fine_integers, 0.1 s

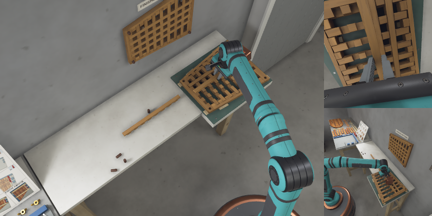R 706 -360 85, 15 -2 -99, 98 -12 15, 18. Camera 268 433 1419, 33 -32 -89, -70 -71 -1
70639,-35985,8479,22686,20032,1561,1848

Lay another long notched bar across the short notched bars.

68699,-37483,6293,22831,20116,1277,40
